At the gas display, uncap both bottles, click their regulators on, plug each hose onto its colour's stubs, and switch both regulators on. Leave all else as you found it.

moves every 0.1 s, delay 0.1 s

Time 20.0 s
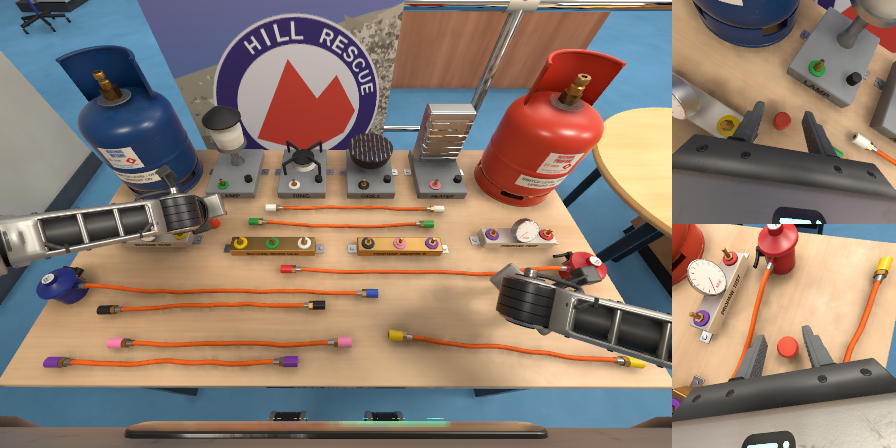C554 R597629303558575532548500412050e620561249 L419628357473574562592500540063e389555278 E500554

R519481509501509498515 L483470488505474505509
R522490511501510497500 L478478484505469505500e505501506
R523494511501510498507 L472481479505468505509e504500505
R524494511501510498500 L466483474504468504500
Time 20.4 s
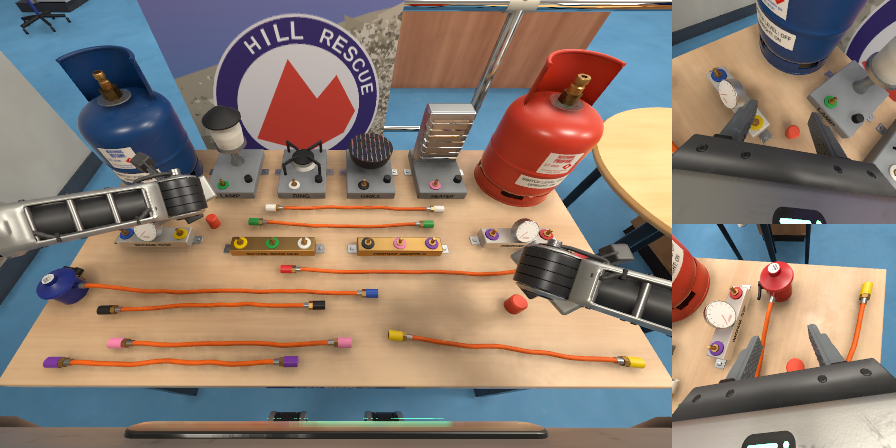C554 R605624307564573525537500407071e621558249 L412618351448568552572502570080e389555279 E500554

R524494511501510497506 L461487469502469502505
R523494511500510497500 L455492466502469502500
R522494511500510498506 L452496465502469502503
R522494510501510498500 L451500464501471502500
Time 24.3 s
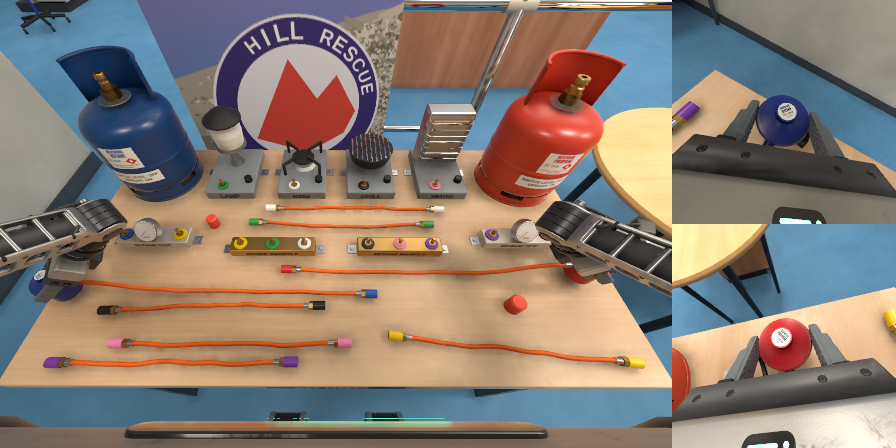C554 R636629319575566499499500400067e616563258 L353629309424558472466500594067e383557266 E500554

R489453501500496501500 L502449511500505499500
R484454501499492502500 L503448516500508499500
R480456502499490502500 L504448520500511499500
R478457503499489502500 L505448522500513498500
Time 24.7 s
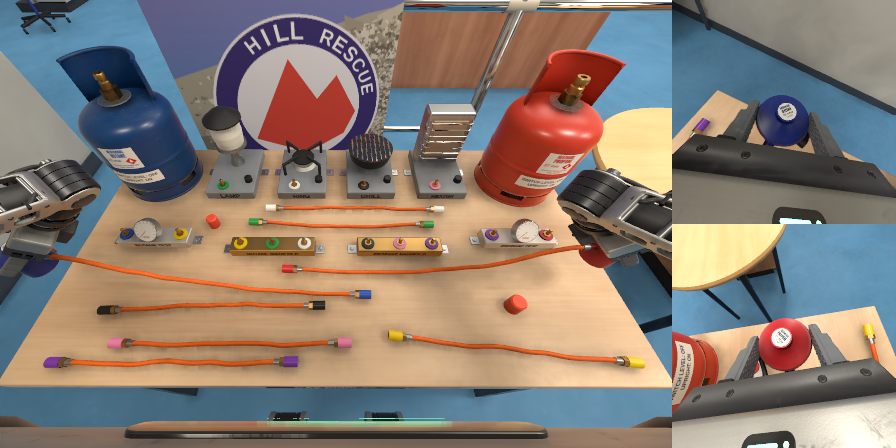C554 R630607319573568506509499400067e622553254 L355605316422560482477500597067e376546262 E500554

R477457505498488501500 L505448524500515498500
R479457507498486501500 L506448525500515499500
R482456511498485501500 L507449525500516499500
R486454515498484501500e504483502 L507449525500517499500e496483498
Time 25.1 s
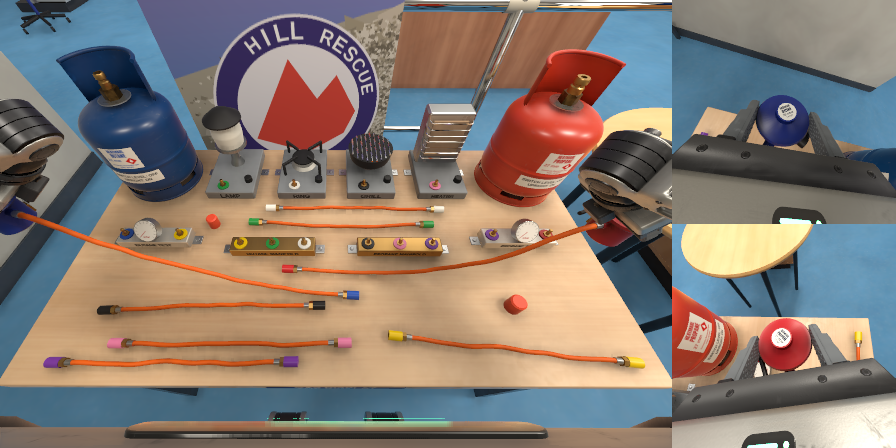C554 R622591322570569517526497404067e624548253 L357585325421562497496501600067e375540260 E500554

R491452519498482500500e504482502 L508449525501518500500
R495451523498481499500 L509449525501518501500
R497451528498480498500 L511450526500520501500
R499453533498479498500 L512452530500522501500
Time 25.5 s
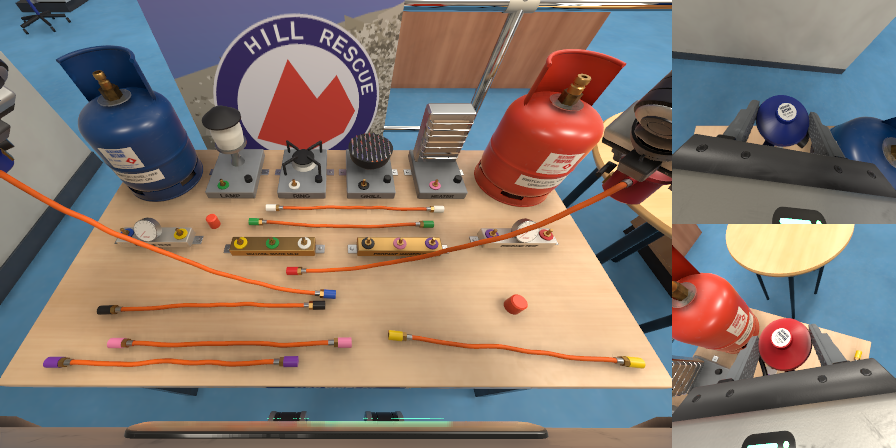C554 R618568332563570535554493416067e626541255 L362561337424562521527500596067e373533260 E500554

R497459538499478499500 L514457536500525501500
R494465541500478501500 L517463542500527500500
R491475544500479502500 L519471548499529500500
R489484547500480502500 L520477553499531500500
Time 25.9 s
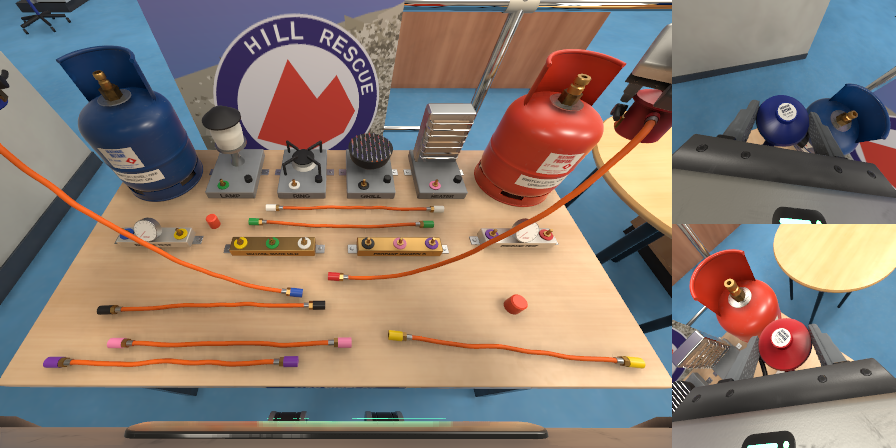C554 R616554347550571550575493434067e624540260 L367546351435562545557501582067e374531262 E500554

R489492548501480502500 L520485555499532500500e508496519
R492495549501480503500 L519491555500531501500e509497519
R500496549502480502500 L515497554501530501500e511500521
R507496549503480502500 L510503551501529500500e512502521
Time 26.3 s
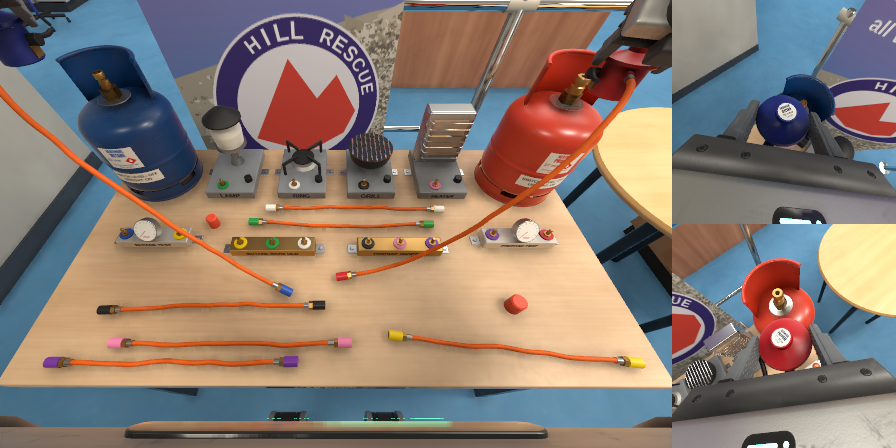C554 R613551368531572562591496459067e619542271 L376540375461562568587502548067e378530270 E500554

R516497546503480501500 L504510544501526500500e512503519
R522497542504482500500 L499513537503523500500
R525498537505484500500 L496517531503519500500
R523502533504486500500 L495521527503515499500
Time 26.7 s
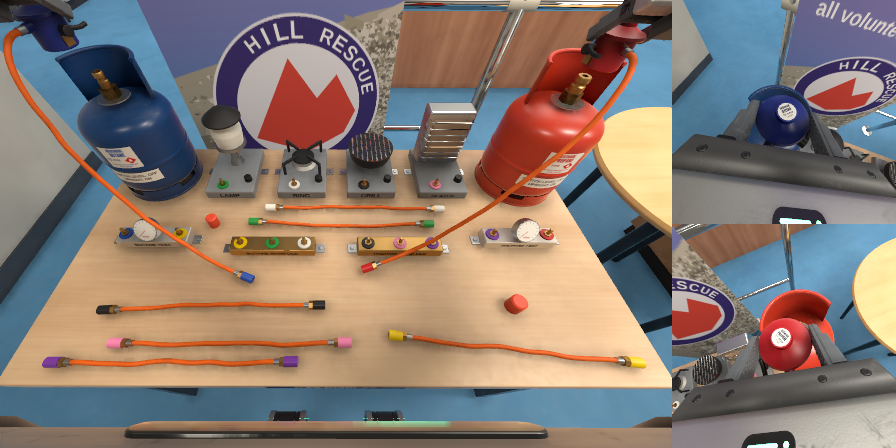C554 R621549389509568573599499488067e612540282 L377545394491560580599501511067e385531281 E500554

R517511526503490500500 L496524522502511499500
R510518519502494500500 L497526517501507500500
R505518511 L499521510
R502513505500499500500 L500513505
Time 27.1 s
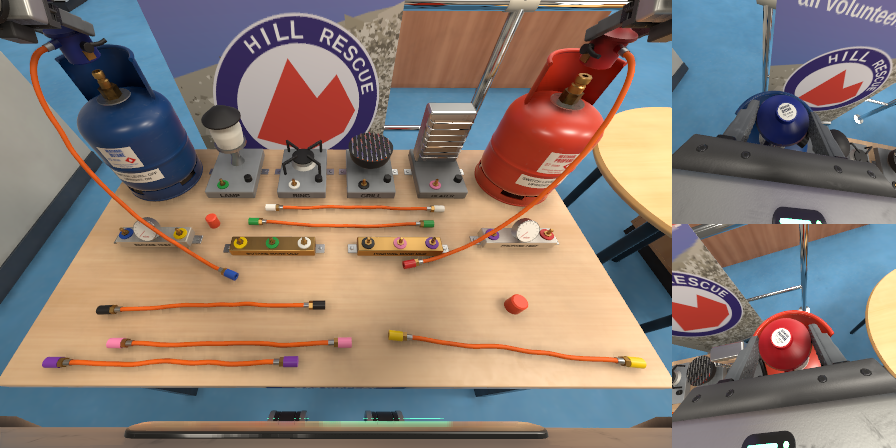C554 R626554397501566575600500499067e606537289 L375554402501558582600500499067e390534287 E500554

R500507501 L500506501
hold
hold
hold
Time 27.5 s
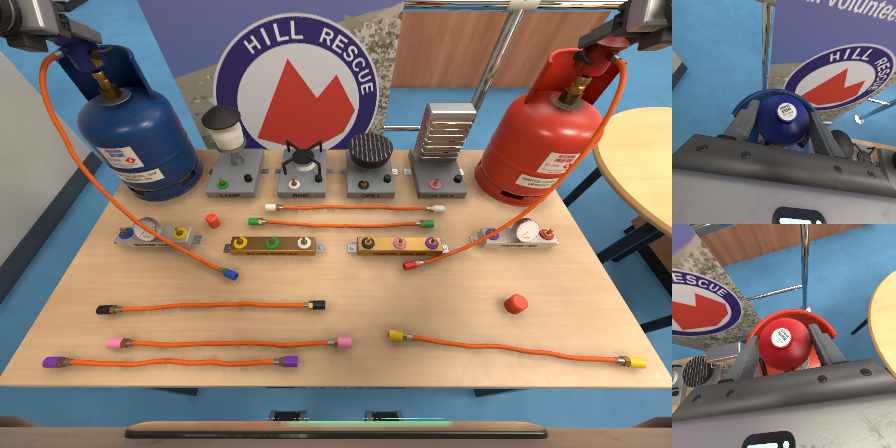C554 R626557398500566575600500499067e604538290 L376557403500558582600500499067e392535288 E500554

hold
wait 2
R501498498
hold
R500499499
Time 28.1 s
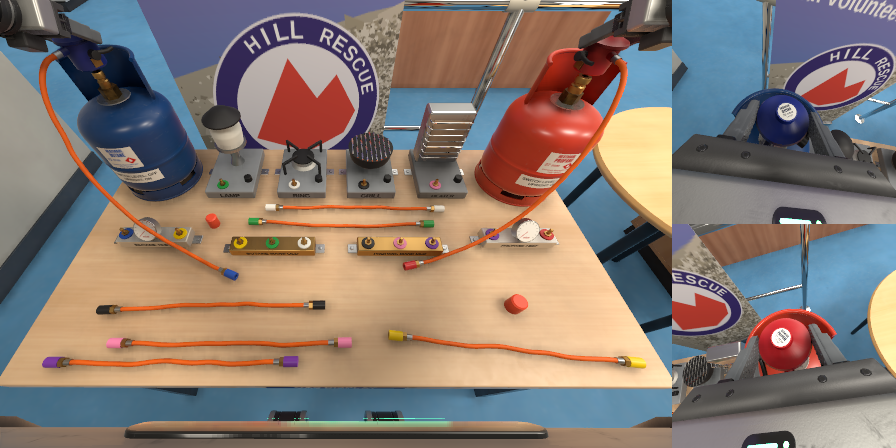C554 R627557398501566575600500499067e605538290 L375557403500558581600500499067e392535288 E500554

hold
R500500500 L500500499
R500503499499500500500 L500504499
R500507499498500500500 L500507498
R500509500 L500508499
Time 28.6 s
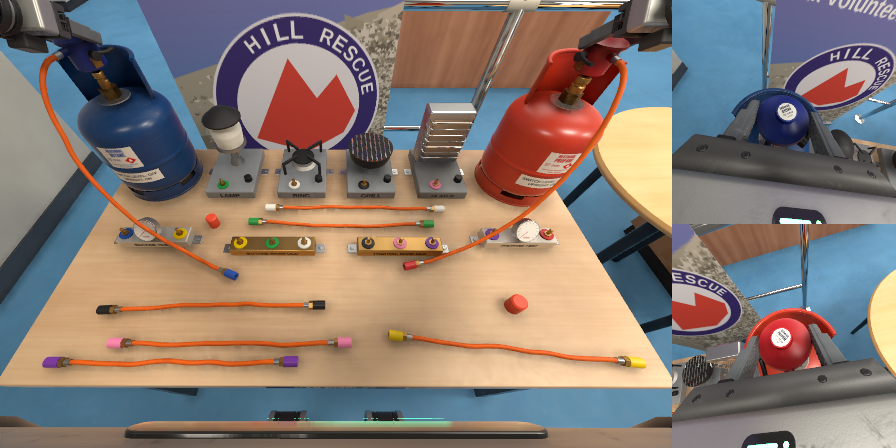C554 R626558398500567575600500499067e604538290 L375558403500558581600500499067e391536288 E500554

R500508500 L500508499
R500508500 L501508500
R500510501 L500508501
L500505502
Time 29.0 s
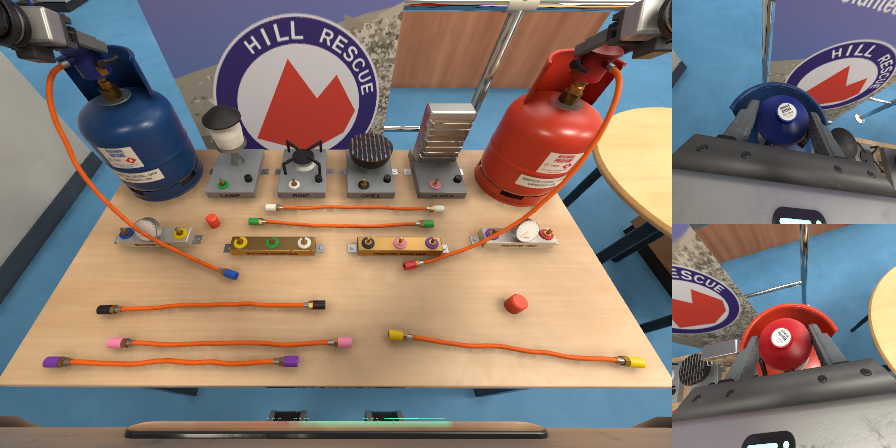C554 R627561398501567574600500499067e604539291 L375561403500558582600500499067e391537288 E500554

L500502500
hold
hold
hold
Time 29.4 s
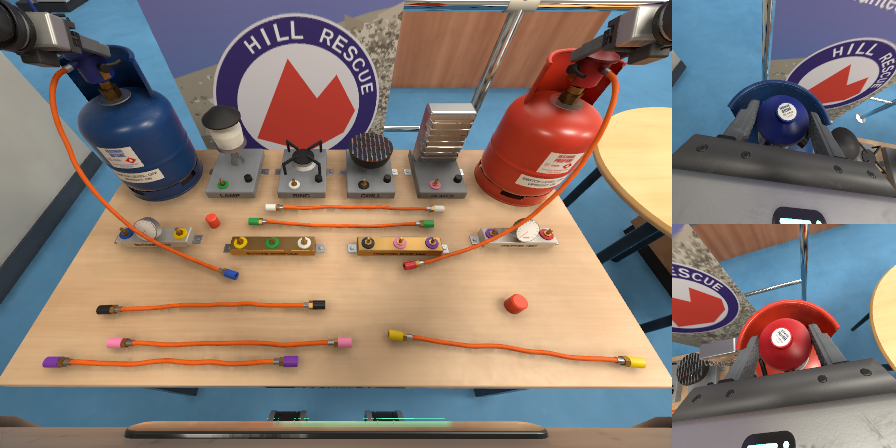C554 R627563398501568573600500499067e604540290 L376563403500558581600500499067e392538288 E500554

R500514501 L500514500
R500528500 L500528499
R500535500 L500535500
R500538500 L500539500
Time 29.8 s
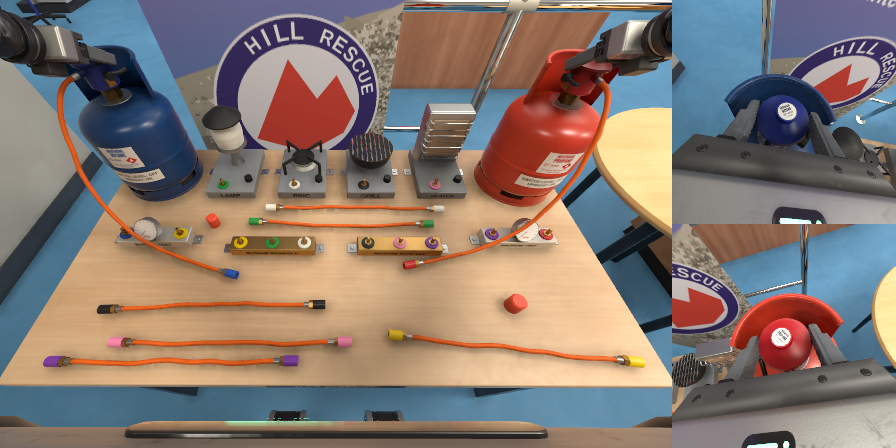C554 R627567399501565576600500499067e604543290 L376566403501555583600500499067e392540289 E500554

R500541501 L500542501
R500539501 L500539501
R500524502e498496503 L500524500
R500510502 L500509500
